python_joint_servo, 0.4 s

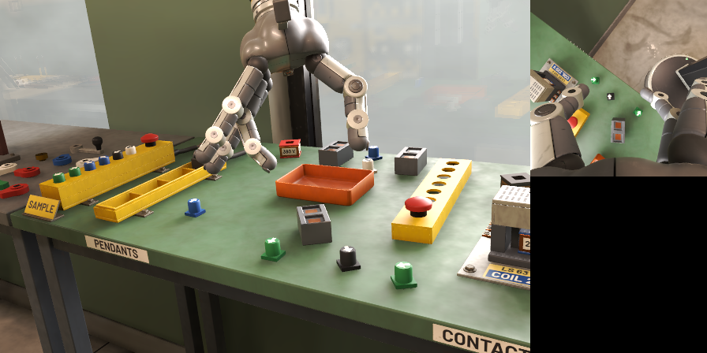R joints -4 40 -11 111 -48 52 -135, 504 -184 178, -20 -49 -85, -82 55 -12, 90, tips 0 -64 176, 30 122 160, 0 49 178, -30 122 160. Torso joints 929. Base. Camera 97 -714 371, 51 79 -32, 82 -57 -10
arm.servo_j([-0.064, 0.705, -0.191, 1.940, -0.845, 0.910, -2.356])
arm.gripper.move(0.090)
arm.move_thumb(0.000, -0.064, 0.176)
arm.move_index(0.030, 0.122, 0.160)
arm.move_middle(0.000, 0.049, 0.178)
arm.move_ring(-0.030, 0.122, 0.160)
torso.move(0.929)
base.move(0.000, 0.000, 0.000)

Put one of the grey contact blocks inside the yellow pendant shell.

arm.servo_j([-0.017, 0.829, -0.042, 1.744, -0.726, 1.005, -2.498])
arm.gripper.move(0.067)
arm.move_thumb(0.000, -0.049, 0.176)
arm.move_index(0.030, 0.125, 0.157)
arm.move_middle(0.000, 0.039, 0.178)
arm.move_ring(-0.030, 0.125, 0.157)
